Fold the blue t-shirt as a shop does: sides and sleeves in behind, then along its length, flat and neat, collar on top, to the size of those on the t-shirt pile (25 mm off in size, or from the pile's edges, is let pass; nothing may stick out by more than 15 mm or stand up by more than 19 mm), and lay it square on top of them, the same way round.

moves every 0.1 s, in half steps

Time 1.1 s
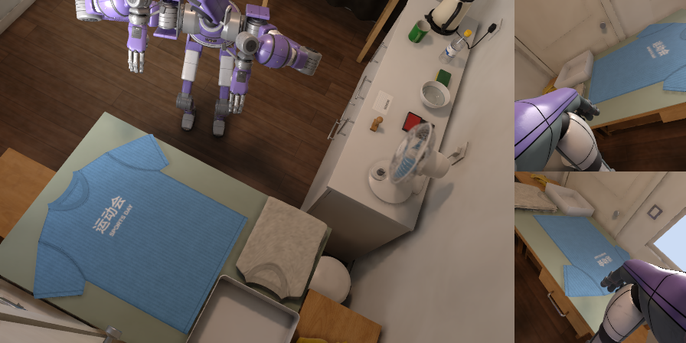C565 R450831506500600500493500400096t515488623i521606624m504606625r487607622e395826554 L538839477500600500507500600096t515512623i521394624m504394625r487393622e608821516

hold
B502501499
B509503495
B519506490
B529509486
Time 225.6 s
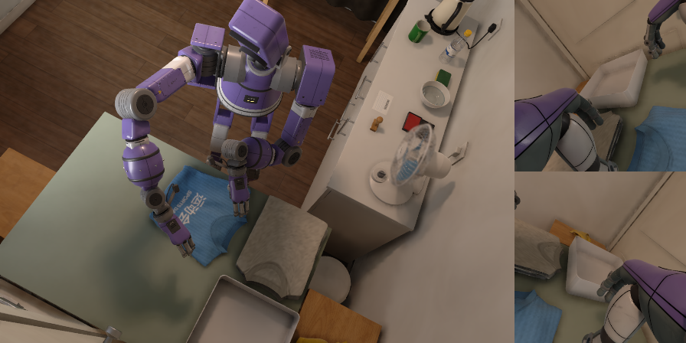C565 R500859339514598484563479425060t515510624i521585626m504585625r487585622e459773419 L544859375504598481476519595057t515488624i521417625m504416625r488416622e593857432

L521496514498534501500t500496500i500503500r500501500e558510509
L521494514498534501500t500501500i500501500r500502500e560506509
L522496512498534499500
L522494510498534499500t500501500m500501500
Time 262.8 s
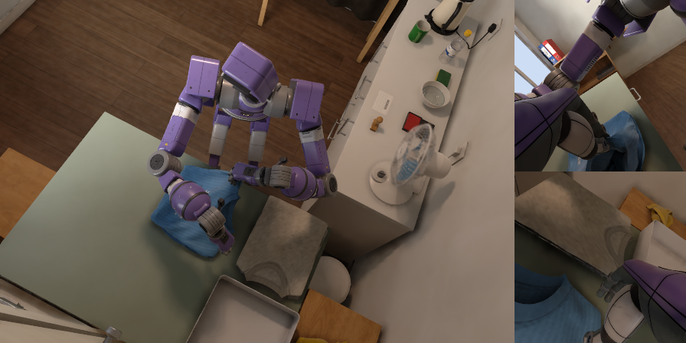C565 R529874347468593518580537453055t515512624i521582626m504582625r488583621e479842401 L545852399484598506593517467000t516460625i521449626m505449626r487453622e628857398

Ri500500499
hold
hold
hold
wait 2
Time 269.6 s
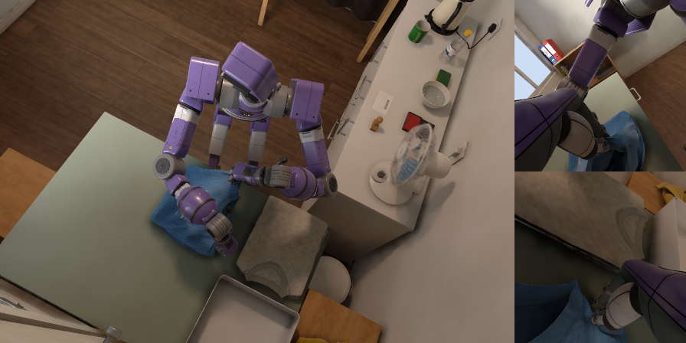C565 R535895348469592522575538446000t515539625i523549625m505550627r488547622e483851404 L545852399484598506593517467000t516460625i521449626m505449626r487453622e628857398

R491484496497498495500 L498500501
R480466491494496492500
R474456489492496490500 L495500503500502500500
R473456491494496490500 L495500503
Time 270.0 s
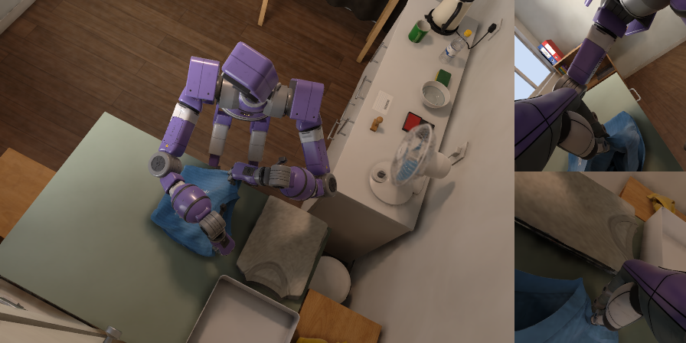C565 R532890347473595518578533447000t515539625i522549625m505550627r488547622e479850404 L544852399484598506593517467000t516460625i521449626m505449626r487453622e627857398

R474458489494494490500 L495500503
R476458490494494490500 L495500503
R474458489494496490500
R476460490494496490500 L495500503500502500500
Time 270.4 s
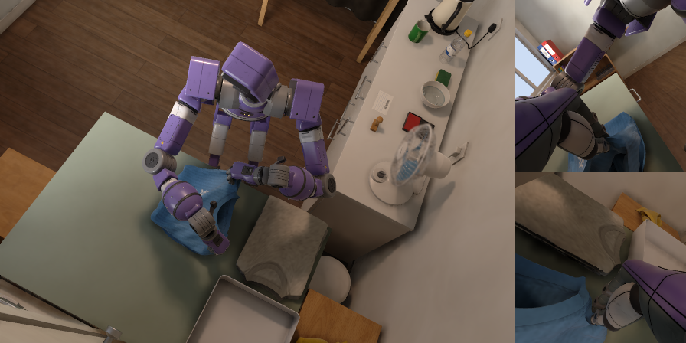C565 R527880344480597513582524448000t514539625i522549625m505550627r488547622e474847405 L543852400484598506592517466000t516460625i521449626m505449626r487453622e626857398

R476458490494496490500
R475458492494494490500 L495498503
R471460499494496490500 L488494505500502500500
R466460506492496490500 L481492510
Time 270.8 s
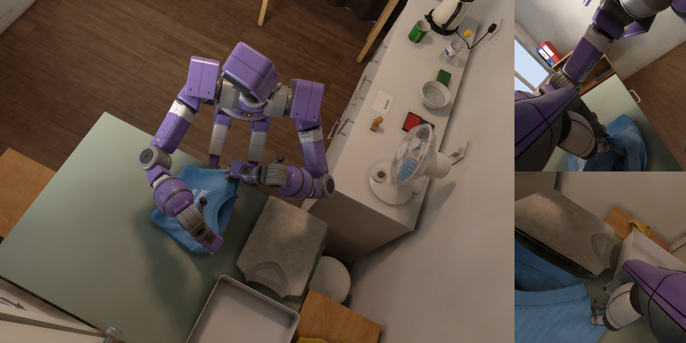C565 R522871343487599508586515450000t514539625i522549625m505550627r488547622e470845407 L541851401484598506592517465000t516460625i521449626m505449626r487453622e625857397

R464460511493496488500 L479490511500502500500
R466462512495496488500 L480488511
R466460512495498488500 L480490511500502500500
R466460512495498488500 L479490511
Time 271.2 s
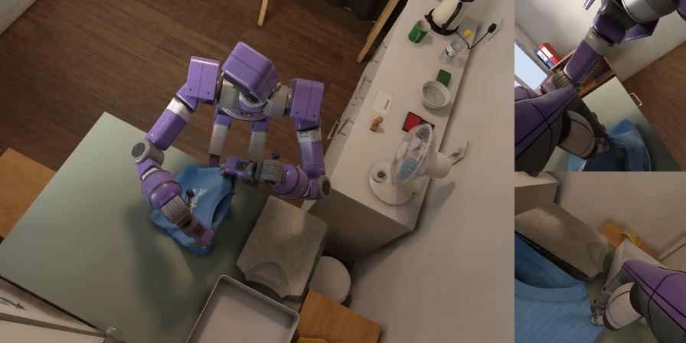C565 R514863345496600503587505452000t514539625i522549625m505550627r488547622e463844411 L537849403484598506591517463000t516460625i521449626m505449626r487453622e620855395

R464462511495496488500 L479490511500502500500
R465462509493496488500 L479490511
R465462509493496486500 L479490511500502500500
R466462512495496488500e472490520 L479488511
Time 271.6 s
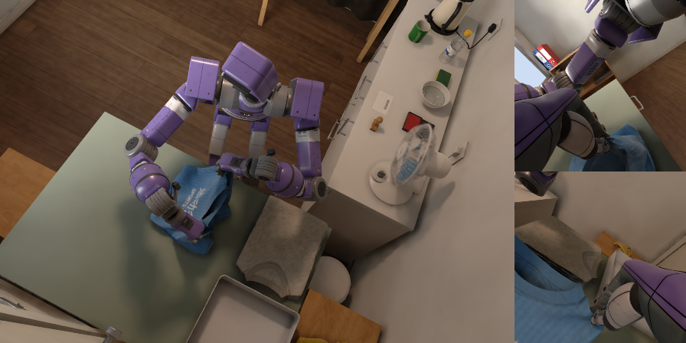C565 R507855347505600498589495454000t514539625i522548625m506550627r488547622e457843415 L532847405484598506591517462000t516460625i521449626m505449626r487453622e616854393

R466462512495496488500e473488518 L480488511500502500500
R464460511493498488500 L480490511500502500500
R466462510495498488500 L479490511
R468464510495496488500i496480490 L479490509499502502500
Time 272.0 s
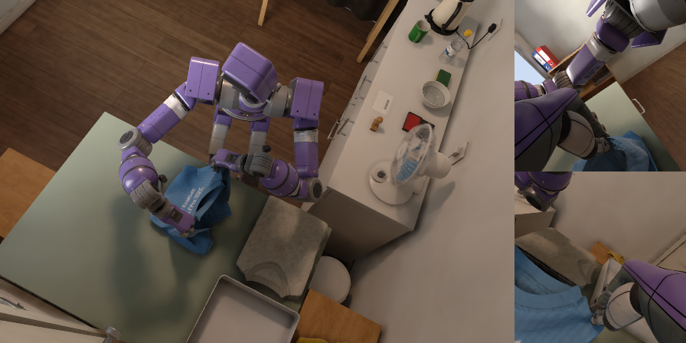C565 R501847349513599494589485457000t514539625i522548625m506550627r488547622e452841418 L528845408484598506591517461000t516460625i521449626m505449626r487453622e611852391

R480476507 L488494507
hold
hold
hold
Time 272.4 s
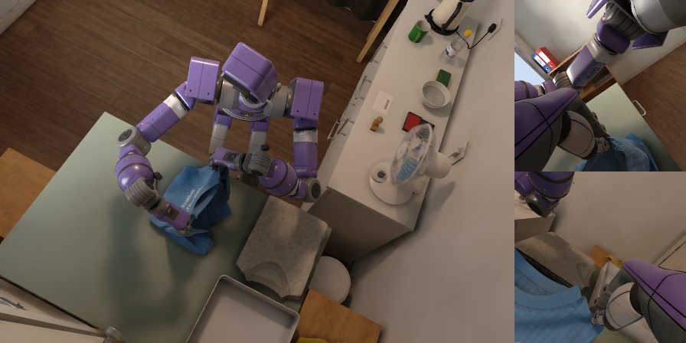C565 R499845350515599493589483458000t514539625i522549625m506549627r488547622e451840419 L527844408483598506590518461000t516460625i521449626m505449626r487453622e609852391

hold
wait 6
B500499500
B499497500
R498500499 L498500499 B497493500
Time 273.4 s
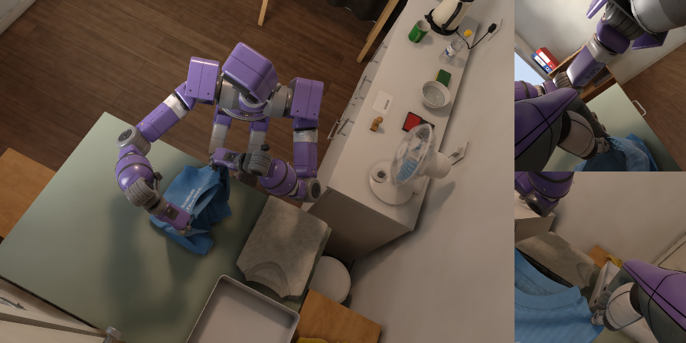C565 R499845350515599493589483458000t514539625i522549625m506549627r488547622e450840420 L527844408483598506590518461000t516460625i521449626m505449626r487453622e609852391

B495488500
B494484500
L498500501501500498500 B493480500
B492476500
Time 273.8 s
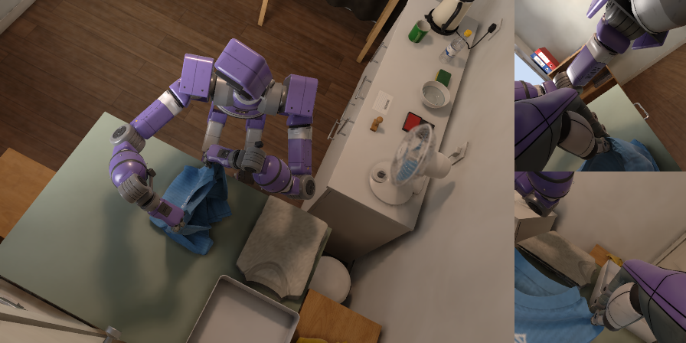C565 R492845353515599493589483458000t514539625i522549625m506550627r488547622e444840422 L521844411483598507590518461000t516460625i521449626m505449626r487453622e603851394

B490472500
B489469500
B488467500
B488465500
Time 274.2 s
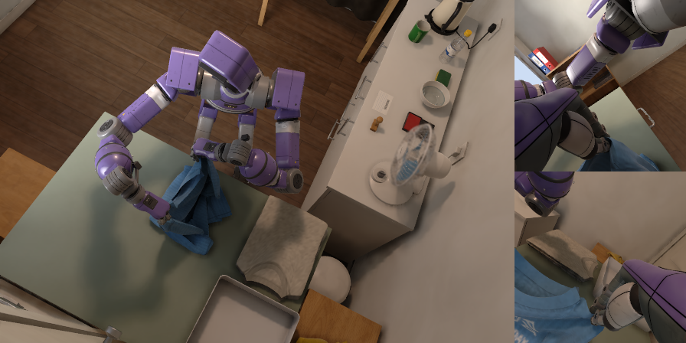C565 R480845359515599493589483458000t514539625i522549625m506550627r488547622e432840428 L508844417484598507590517461000t516460625i521449626m505449626r487453622e591851399

B487463500
B486462500
B486461500
B486460500
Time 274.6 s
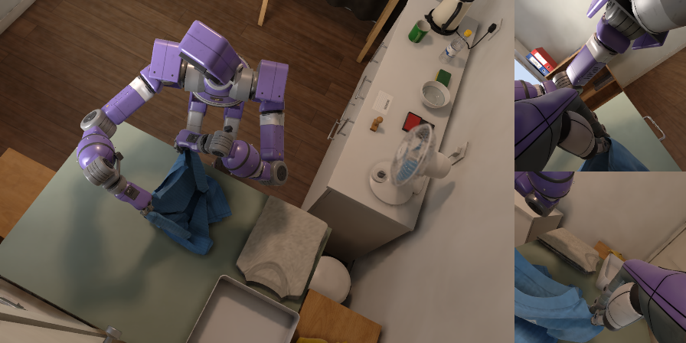C565 R465845366515599493589483458000t514539625i522549625m506550627r488547622e417840435 L493844424484598507590518461000t516460625i521449626m505449626r487453622e575851407

B486461500
B486461500
B486462499
B487464499
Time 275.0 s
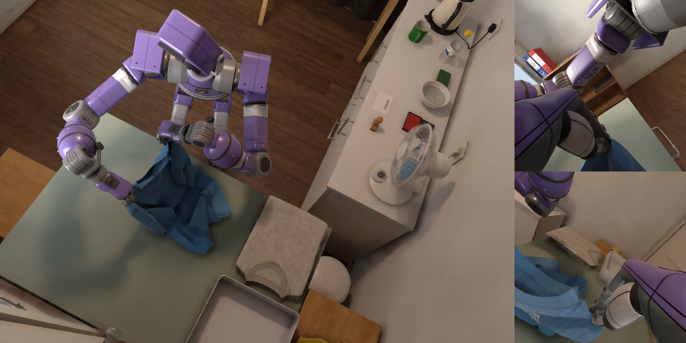C565 R449845373515599493589483458000t514539625i522549625m506550627r488547622e401840443 L478844432484598507590517461000t516460625i521449626m505449626r487453622e560851414

B488467500
B489469500
B490472500
B491476500
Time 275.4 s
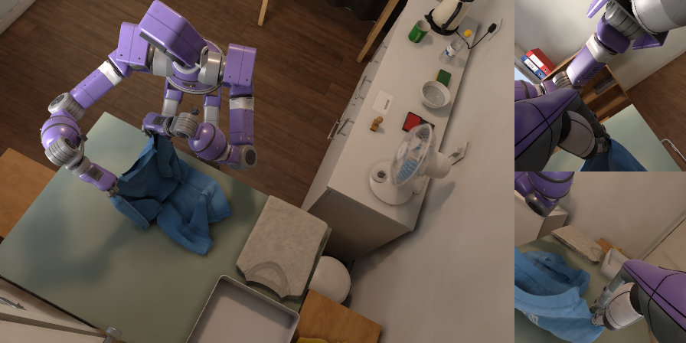C565 R436845379515599493589483457000t514539625i522549625m506550627r488547622e389840449 L465844438484598507590517461000t516460625i521449626m505449626r487453622e547851420

B492479500
B494483500
B496488500
B497492500
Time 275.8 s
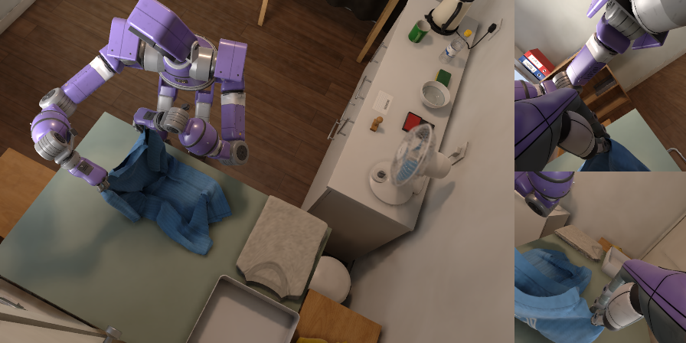C565 R429845383515599493589483457000t514539625i522549625m506550627r488547622e382840452 L458844441484598507590517461000t516460625i521449626m505449626r487453622e540851423

hold
hold
hold
hold
